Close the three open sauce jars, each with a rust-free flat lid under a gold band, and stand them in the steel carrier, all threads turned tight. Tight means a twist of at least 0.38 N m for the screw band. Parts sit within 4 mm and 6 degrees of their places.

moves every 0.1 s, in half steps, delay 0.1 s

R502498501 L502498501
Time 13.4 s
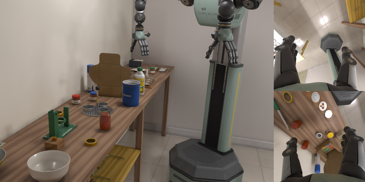C517 R504579765500600501564501423126t500425645i523574647m500574647r477574647e515455817 L604557606500600500435500576126t500576645i523426647m500426647r477426647e667443614

B500500498
B500501494
B500502488
B501503482
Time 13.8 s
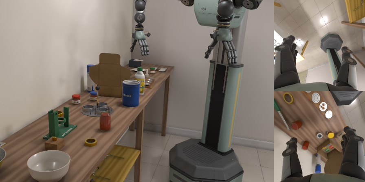C517 R505579766500600501563501423126t500425645i523574647m500574647r477574647e515455818 L602557606500600500436500577126t500576645i523426647m500426647r477426647e666443614

B501504476
B501505470
B501506464
B501507459
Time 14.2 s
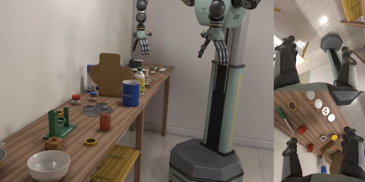C517 R508579777500600501556501417126t500425645i523574647m500574647r477574647e524455828 L590557609500600500444500583126t500576645i523426647m500426647r477426647e653443610

B501507453
B502508448
B502509444
B502510440
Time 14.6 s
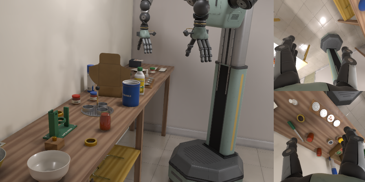C517 R515579792500600501544501410126t500425645i523574647m500574647r477574647e535455839 L574556614500600500455500590126t500576645i523426647m500426647r477426647e639443607

B502510435
B502511431
B502511428
B503512426
